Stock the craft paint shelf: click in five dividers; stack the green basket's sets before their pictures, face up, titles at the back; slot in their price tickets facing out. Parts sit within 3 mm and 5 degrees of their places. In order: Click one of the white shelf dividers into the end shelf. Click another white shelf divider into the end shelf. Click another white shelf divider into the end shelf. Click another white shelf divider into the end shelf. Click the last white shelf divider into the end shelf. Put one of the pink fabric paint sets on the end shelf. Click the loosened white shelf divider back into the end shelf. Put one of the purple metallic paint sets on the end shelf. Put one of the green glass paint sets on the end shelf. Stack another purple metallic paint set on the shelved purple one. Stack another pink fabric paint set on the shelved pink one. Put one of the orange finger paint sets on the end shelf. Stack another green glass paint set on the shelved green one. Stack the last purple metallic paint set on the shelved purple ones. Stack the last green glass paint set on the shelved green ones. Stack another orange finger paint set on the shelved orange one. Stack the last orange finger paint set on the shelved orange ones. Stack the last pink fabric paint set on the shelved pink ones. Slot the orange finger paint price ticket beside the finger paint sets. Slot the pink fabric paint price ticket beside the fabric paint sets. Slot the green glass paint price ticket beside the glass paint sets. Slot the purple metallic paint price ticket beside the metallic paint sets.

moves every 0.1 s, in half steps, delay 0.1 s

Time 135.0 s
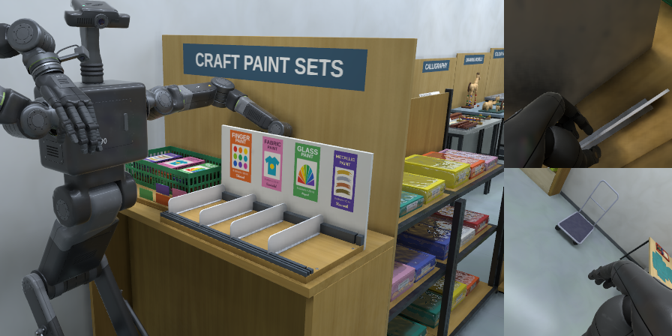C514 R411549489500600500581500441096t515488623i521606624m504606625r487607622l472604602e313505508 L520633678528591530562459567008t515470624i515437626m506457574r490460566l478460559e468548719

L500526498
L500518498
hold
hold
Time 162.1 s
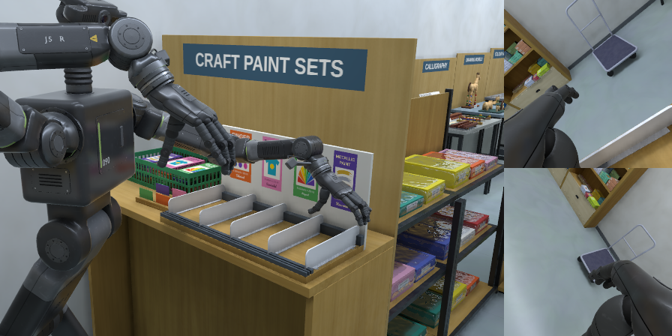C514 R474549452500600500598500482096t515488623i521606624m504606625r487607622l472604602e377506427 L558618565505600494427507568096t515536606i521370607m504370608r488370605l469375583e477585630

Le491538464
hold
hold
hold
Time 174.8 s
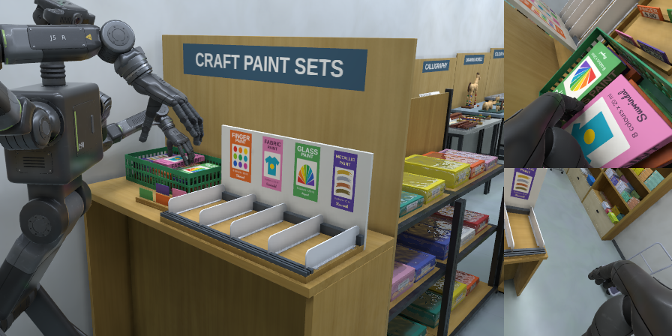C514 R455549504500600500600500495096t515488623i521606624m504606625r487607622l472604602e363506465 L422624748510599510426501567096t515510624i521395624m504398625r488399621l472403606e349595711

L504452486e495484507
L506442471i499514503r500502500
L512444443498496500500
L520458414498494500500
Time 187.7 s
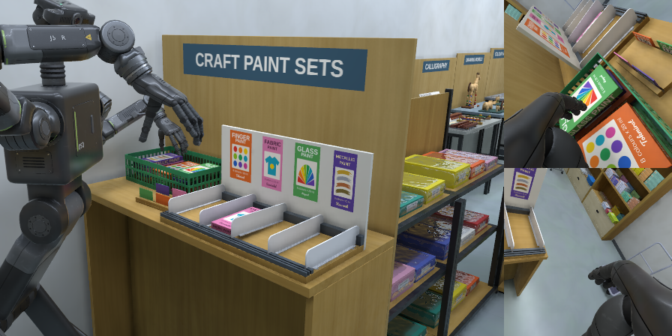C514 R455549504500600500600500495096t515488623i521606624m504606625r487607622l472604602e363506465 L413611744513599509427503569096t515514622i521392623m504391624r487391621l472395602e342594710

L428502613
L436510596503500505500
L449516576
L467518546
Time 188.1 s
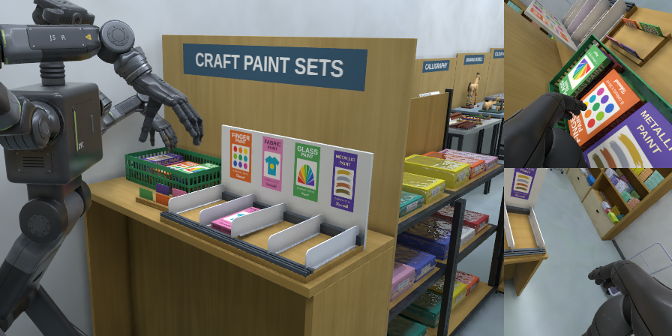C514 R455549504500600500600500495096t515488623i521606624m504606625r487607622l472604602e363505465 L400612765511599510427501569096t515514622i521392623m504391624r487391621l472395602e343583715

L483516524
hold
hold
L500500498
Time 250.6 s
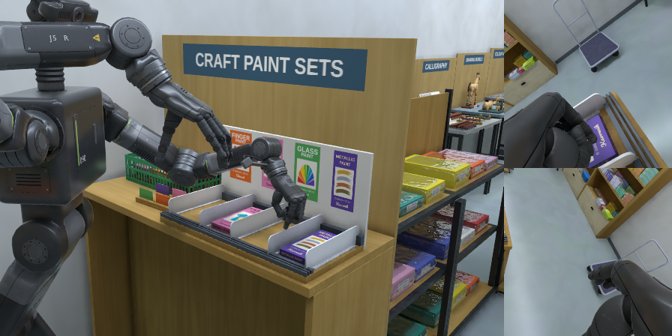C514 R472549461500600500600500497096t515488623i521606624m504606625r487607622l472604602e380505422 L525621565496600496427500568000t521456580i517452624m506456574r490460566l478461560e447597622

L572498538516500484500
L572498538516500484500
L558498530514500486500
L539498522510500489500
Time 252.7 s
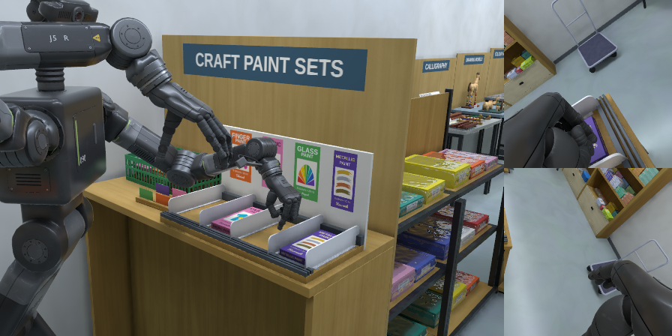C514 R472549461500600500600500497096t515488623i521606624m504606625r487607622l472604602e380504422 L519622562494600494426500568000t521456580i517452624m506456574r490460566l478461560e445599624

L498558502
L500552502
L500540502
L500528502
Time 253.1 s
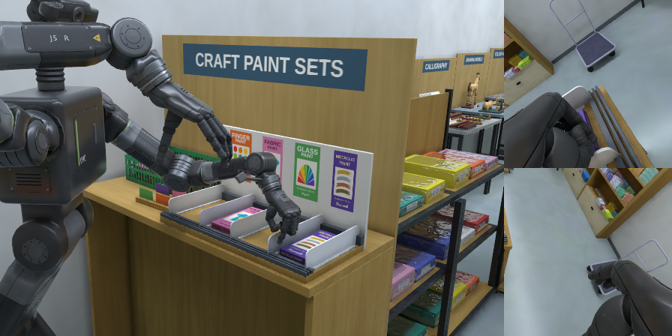C514 R472549461500600500600500497096t515488623i521606624m504606625r487607622l472604602e380505422 L520633562494600493427500568000t521456580i517452624m506456574r490460566l478461560e442603623

L497528504
L499532506
L503534506
L507534507
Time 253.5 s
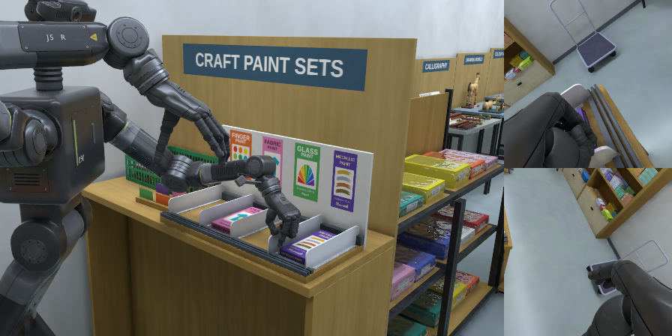C514 R471549461500600500600500497096t515488623i521606624m504606625r487607622l472604602e380504422 L520634562495600493427501568000t521456580i517452624m506456574r490460566l478461560e442603623

L507534507
L507534507
Lt498498500
L503532508
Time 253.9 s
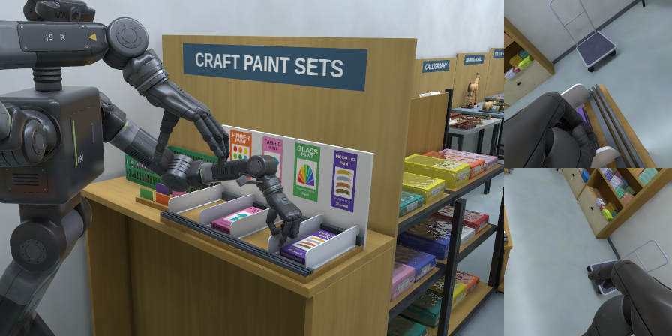C514 R471549461500600500600500497096t515488623i521606624m504606625r487607622l472604602e380504422 L521634562495600493427501568000t522458581i517452624m506456574r490460566l478461560e443602622

L501526508500500502500t498497499
L497510508
L495482509t499501501
L495456509
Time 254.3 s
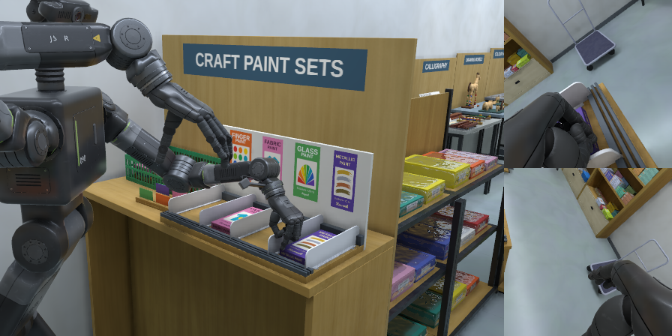C514 R472549461500600500600500497096t515488623i521606624m504606625r487607622l472604602e380504422 L522636562493600493427500568000t521453579i517452624m506456574r490460566l478461560e443602622

L497430508t500502501
L502424502500500498500t500502501
L517436508503500496500t501502500
L536458517507500493500
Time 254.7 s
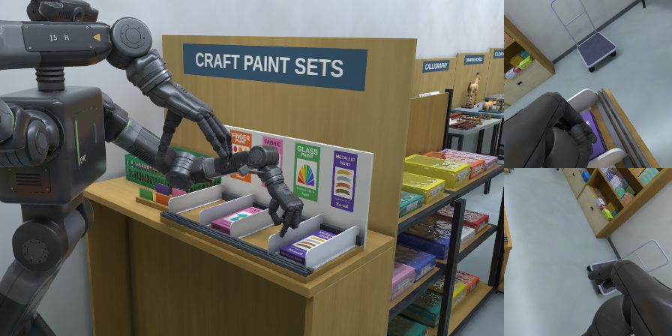C514 R472549462500600500600500497096t515488623i521606624m504606625r487607622l472604602e380504422 L521625564494600493427500568000t520455580i517452624m506456574r490460566l478461560e445599624

L555478528512500489500
L568490533516500486500
L572498538518500484500
L572498538517500482500
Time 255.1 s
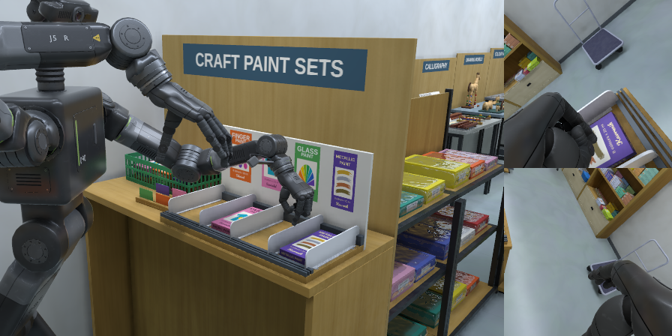C514 R472549461500600500600500497096t515488623i521606624m504606625r487607622l472604602e380505422 L532620568500600501427500568000t521456580i517452624m506456574r490460566l478461560e450593622

L558498530514500486500
L541498522510500489500
L520498513505500493500
hold
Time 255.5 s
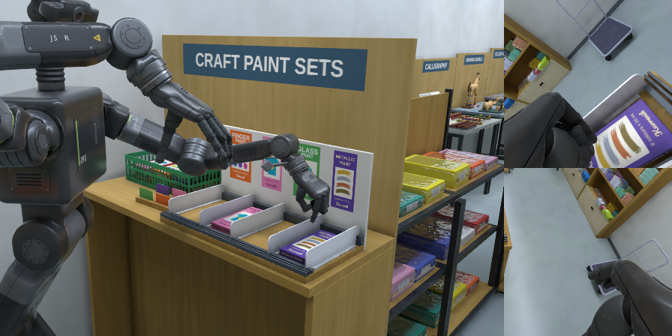C514 R472549461500600500600500497096t515488623i521606624m504606625r487607622l472604602e380504422 L544620574509599510427499568000t521456580i517452624m506456574r490460566l478461560e455587618

hold
hold
L498498502
L488498496498500502500
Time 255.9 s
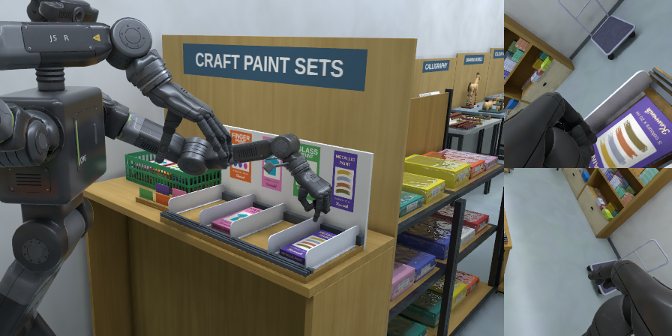C514 R472549462500600500600500497096t515488623i521606624m504606625r487607622l472604602e380504422 L545620575511599511427500568000t521456580i517452624m506456574r490460566l478461560e455587619

L473498490495500505500
L452498481491500509500
L433496473486500514500
L420498465484500516500
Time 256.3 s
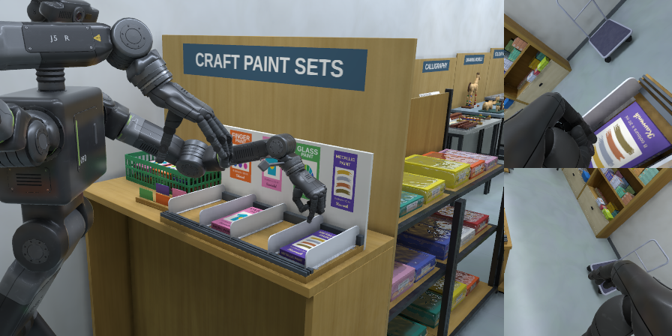C514 R472549461500600500600500497096t515488623i521606624m504606625r487607622l472604602e380504422 L539620572507600507427500568000t521456580i517452624m506456574r490460566l478461560e453589620

L416498462481500518500
L424498465484500516500
L439498474486500512500
L460504482491500509500
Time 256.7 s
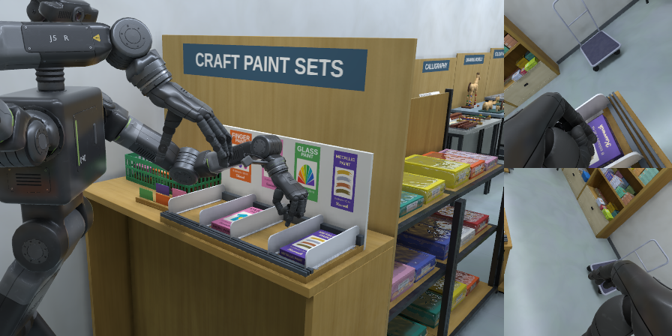C514 R472549461500600500600500497096t515488623i521606624m504606625r487607622l472604602e380504422 L523620564496600496427500568000t521456580i517452624m506456574r490460566l478461560e448596623

L481516493
L494534499
L500550502
L500558502
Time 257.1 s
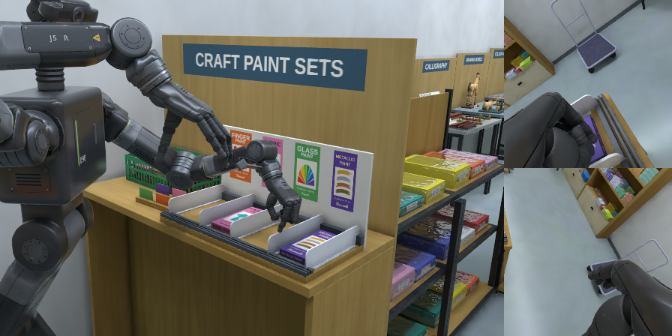C514 R472549461500600500600500497096t515488623i521606624m504606625r487607622l472604602e380504422 L520624562493600493427500568000t521456580i517452624m506456574r490460566l478461560e445600623

L499556504
L498546502
L498534502
L499524504
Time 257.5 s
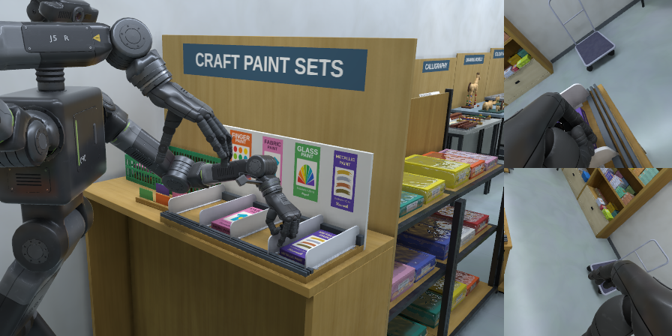C514 R472549461500600500600500497096t515488623i521606624m504606625r487607622l472604602e380505422 L520634562493600493427500568000t521457580i517452624m506456574r490460566l478461560e442603623

L499530506t500499500
L501532506
L505532509
L507532509
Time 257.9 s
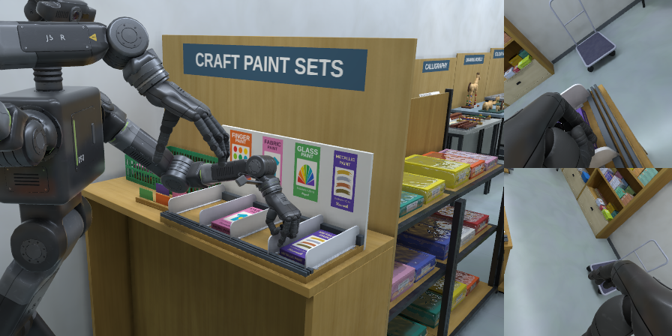C514 R471549461500600500600500497096t515488623i521606624m504606625r487607622l472604602e380504422 L520634562494600493427501568000t521456580i517452624m506456574r490460566l478461560e442603622

L507532507t499499500
L507532507
Lt498498499
L501526508
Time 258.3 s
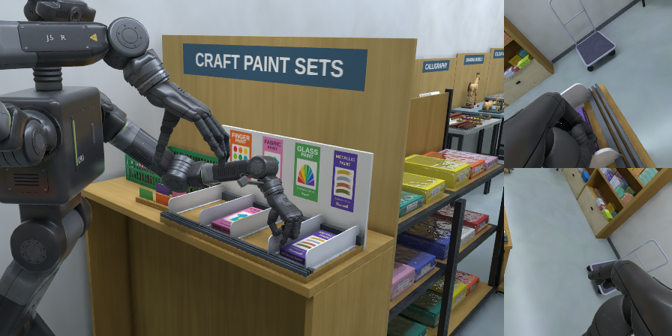C514 R471549461500600500600500497096t515488623i521606624m504606625r487607622l472604602e380504422 L521635562493600493427500568000t522454580i517452624m506456574r490460566l478461560e443602621

L495510509t499501501
L492490511
L492466511t499502501
L497440508
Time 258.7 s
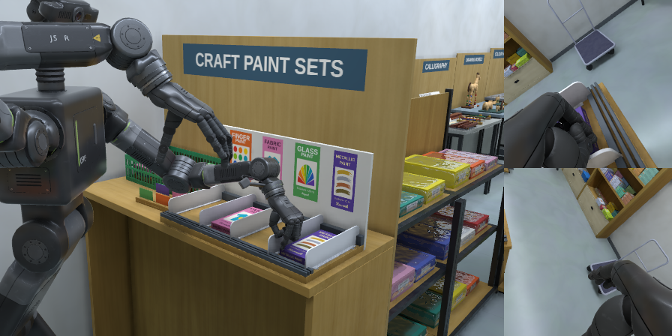C514 R472549461500600500600500497096t515488623i521606624m504606625r487607622l472604602e380504422 L521635562493600494427499568000t521453579i517452624m506456574r490460566l478461560e443603621

L499424504t500502501
L509430505503500496500
L527446512505500495500
L545468522509500491500
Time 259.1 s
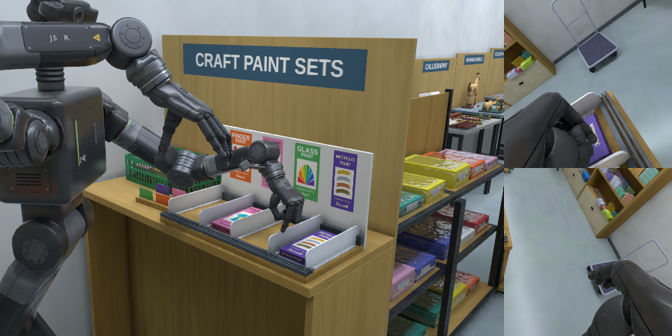C514 R472549462500600500600500497096t515488623i521606624m504606625r487607622l472604602e380504422 L522622564495600494427500568000t520456580i517452624m506456574r490460566l478461560e445599623

L560486530514500488500
L570496536516500484500
L575498539517500482500
L564498533516500484500
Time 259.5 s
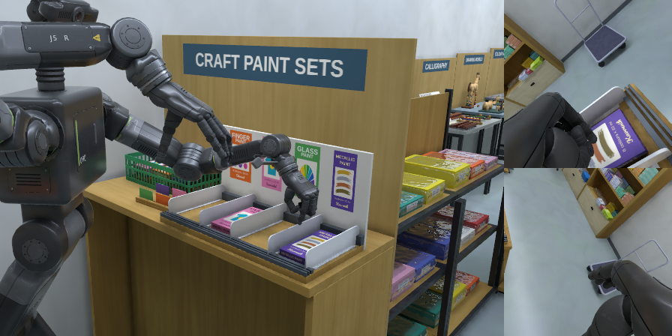C514 R472549461500600500600500497096t515488623i521606624m504606625r487607622l472604602e380504422 L536620570503600503427500568000t521456581i517452624m506456574r490460566l478461560e451592621

L549496527512500487500
L530496518507500491500
L513498510
hold
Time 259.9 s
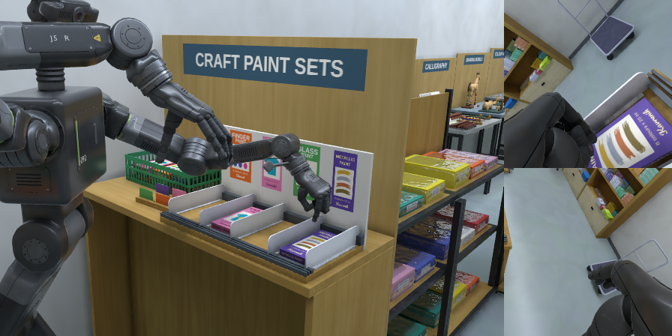C514 R472549461500600500600500497096t515488623i521606624m504606625r487607622l472604602e380504422 L545620575510599511427500568000t521456581i517452624m506456574r490460566l478461560e455587618

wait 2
Li500502500
Lt500500508i499494502
Lt498508529i497474505
Lt496532542i498454502
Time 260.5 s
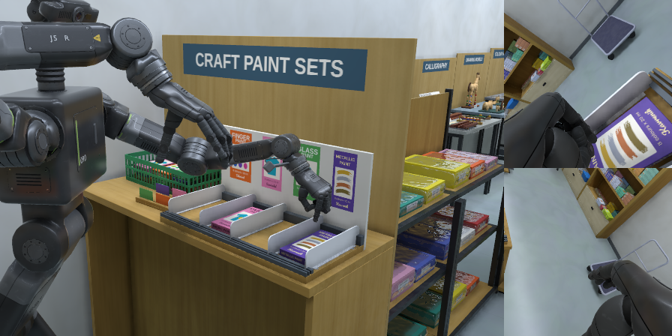C514 R472549461500600500600500497096t515488623i521606624m504606625r487607622l472604602e380504422 L545620574511599511427500568000t520456585i517449625m506456574r490460566l478461560e455587618

Lt495551534i499451497l501500500
Lt497546516i501465495
Lt498530501
Li500492498
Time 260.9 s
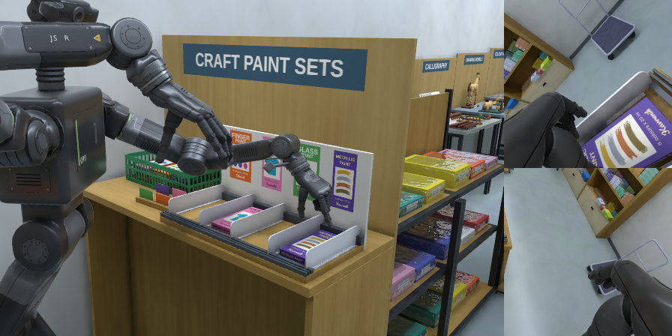C514 R472549461500600500600500497096t515488623i521606624m504606625r487607622l472604602e380504422 L545620574511599511427500568063t516505625i515399625m506456574r490460566l478461560e455587618

hold
Lt500496501i499503501
L499498506500500498500t500490501i499508501
L503498508499500496500t500492501i500509501
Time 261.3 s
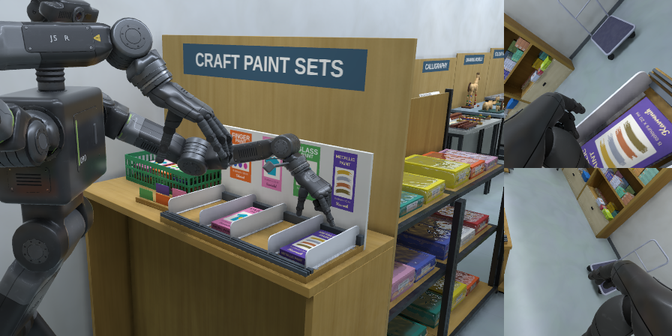C514 R472549461500600500600500497096t515488623i521606624m504606625r487607622l472604602e380504422 L545620574511599511427500568069t515509624i515396624m506456574r490460566l478461560e455587618

L506498515497502490500t500495500i500507500
L509498519496504483500t500498500i500502500
L511498524496504481500t500488501i500512502m500500499r500500499l501499499
L511500524496504483500t500498500i500502500m501500500r500499500l501499500
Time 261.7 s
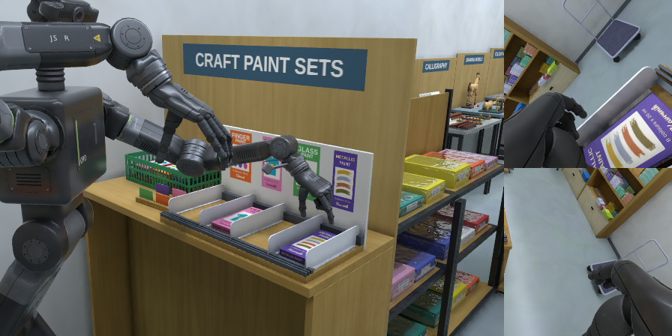C514 R472549461500600500600500497096t515488623i521606624m504606625r487607622l472604602e380504422 L547620577519598509428507569056t515502624i515405625m506456574r490460566l478461560e453588620

L507498519498504488500t500492501i500510501m500500499r500500499l500500499
L504500513497502492500t500504499i500495499m500500501r500500501l500500501
L501508506499500494500
L500520502
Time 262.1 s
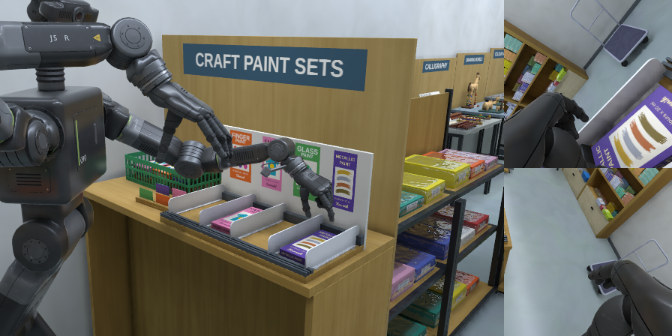C514 R472549462500600500600500497096t515488623i521606624m504606625r487607622l472604602e380504422 L549620580526596507430514570048t515497625i515410626m506456574r490460566l479461559e451591623

L498532502i500498500
L498538502
L498542502
L498540502
